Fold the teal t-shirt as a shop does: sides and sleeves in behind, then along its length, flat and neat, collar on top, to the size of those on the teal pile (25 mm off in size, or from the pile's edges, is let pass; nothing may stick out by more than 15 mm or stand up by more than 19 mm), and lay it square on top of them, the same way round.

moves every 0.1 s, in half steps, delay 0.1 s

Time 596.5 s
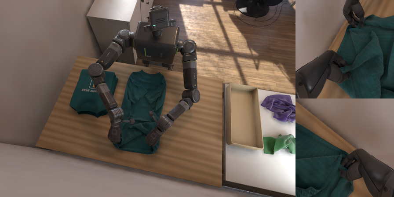C566 R450762293500600500480500402011t515532624i521556626m504559625r488557622l472557609e416705386 L504763293503600504572495569014t515471625i521444625m504440626r487438622l472437609e572737360

Rt500505500i500494499m500495500r500495500l500495500 Lt499495500i500506499m500506500r500505500l500505500
Rt500505500i500494498m500495500r500495500l500495500 Lt499494500i500506499m500506500r500505500l500505500
Rt500505500m500495500r500495500 Lt500494500m500506500r500505500l501505500
Rt500506500m500495500r500496500 Lt500493499m500506499r500505500l501506500
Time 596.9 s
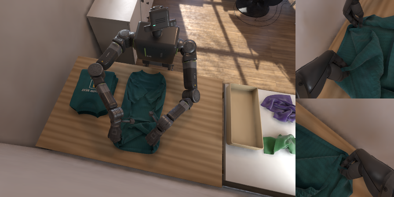C566 R450762293500600500480500402001t515536625i521550625m504554626r487551622l472551609e416705386 L504763293503600504572495569002t515465625i521450625m504448626r487445622l472443609e572737360

Rt500508499m500494499 Lt500495499i500501500m500502499r500506500l500506500
Rt501516494i499493497m500495497 Lt502482494i499509496m500505497r500506500
Rt503530487i498484494m500491495 Lt504469487i498516493m501508496
Rt505540479i497478490m501488493 Lt505461480i497522489m501511494
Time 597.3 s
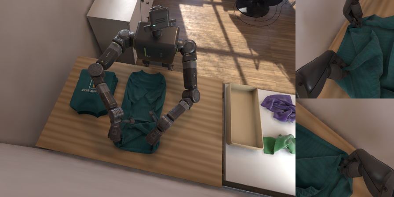C566 R450762293500600500480500402000t516537626i522551626m504551627r487547622l472549609e416705386 L504763293503600504572495569000t515464625i521450626m504451626r487451622l472450609e572737360

hold
Ri499478489
hold
hold
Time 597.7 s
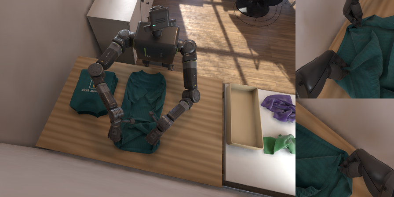C566 R450762293500600500480500402000t516540625i522551626m504549625r488547622l472549609e416705386 L504763293503600504572495569000t515462625i522450626m506451626r487453622l472451609e572737360

Rt504537480
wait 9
L501496502
hold
hold
hold
hold
hold
hold
hold
R499490503 L502488499
R496482502 L504480495
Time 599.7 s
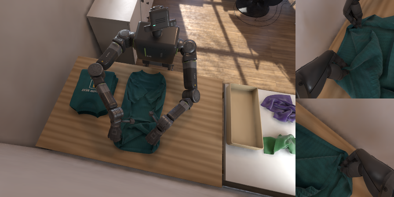C566 R450762293500600500480500402000t516541625i522552626m504549625r488547622l472549609e416705386 L504762292504600504572495569000t515462625i522450626m506451626r487453622l472451609e572737360

R492474502 L508472494
R492470502500502500500 L510472493499498498500
R492466502 L511468492
R492464502 L511464490500498500500
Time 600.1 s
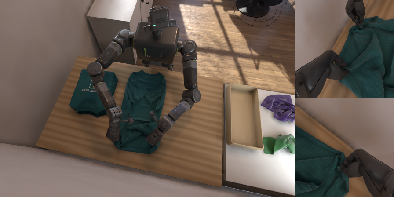C566 R448757293500600500479500402000t516541625i522552626m504549625r488547622l472549609e415703387 L505757290504600504571494570000t515462625i522450626m506451626r487453622l472451609e571734358

R490462503500502500500 L512460489500498500500
R490460503 L512458489500498500500
R490462503500502500500 L512460489500496500500
R490464503 L511462490
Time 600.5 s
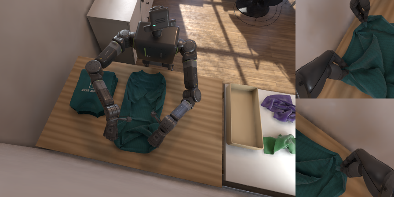C566 R446749293500600501478500402000t516541625i522552626m504549625r488547622l472549609e414700387 L508749288504600504570494571000t515462625i522450626m506451626r487453622l472451609e571729357

R490466503 L511466490500498500500
R493470504500502500500 L510468493
R495472503 L508472494500498500500
R495478503 L507476496
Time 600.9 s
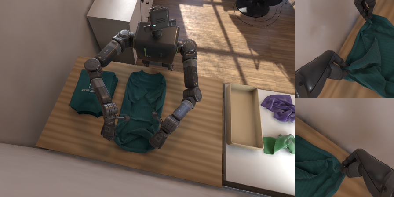C566 R444743293500600500477500403000t516541625i522552626m504549625r488547622l472549609e414697388 L510742285504600504569494572000t515462625i522450626m506451626r487453622l472451609e570724355

R496486502
L503494501
hold
hold
hold
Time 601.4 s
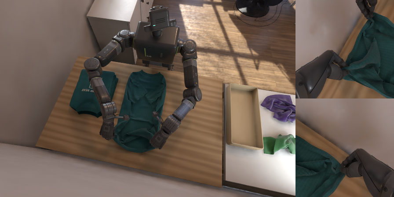C566 R443740293500600500477500403000t516541625i522552626m504549625r488547622l472549609e414695388 L510740285504600504569494572000t515462625i522450626m506451626r487453622l472451609e570722355

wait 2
L501498502
R499498503 L503498501
R495496503 L510496497498496501500
R490494503 L517494493498494501500
R487492500 L524492490498492501500
R484492499 L527492486498490501500
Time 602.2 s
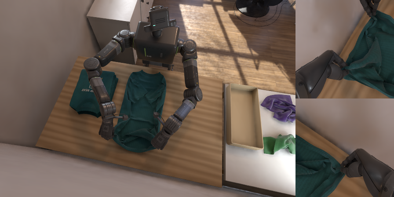C566 R442740293500600500477500403000t516541625i522552626m504549625r488547622l472549609e413695388 L513740283503600504567495574000t515462625i522450626m506451626r487453622l472451609e571722355

R482492500498498501500 L530492484498490501500
R481490499 L534490482498488501500
R479490500500498500500 L535490481498488501500
R479490500 L535490481498488501500
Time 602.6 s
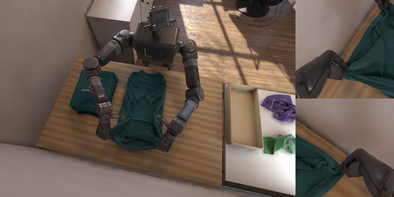C566 R438739292499600500478500403000t516541625i522552626m504549625r487547622l472549609e412695389 L519738279502600503560496580000t515462625i522450626m506451626r487453622l472451609e573721355

R477490499 L537490480498486501500
R477490499500498500500 L537490480498486501500
R478490501 L538490482498488501500
R479490500 L535490484496488502500
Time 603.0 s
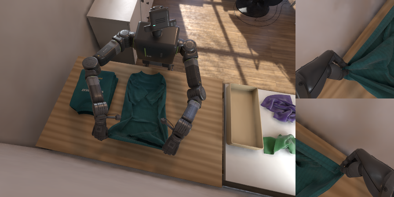C566 R433737291500600500479500402000t516541625i522552626m504549625r487547622l472549609e411695390 L527737274501600502552498585000t515462625i522450626m506451626r487453622l472451609e576720355

R482490500498498501500 L532490483496488502500
R482492500 L528492485497490499500
R485494501 L526492489499492498500
R488494502 L520494491500492500500
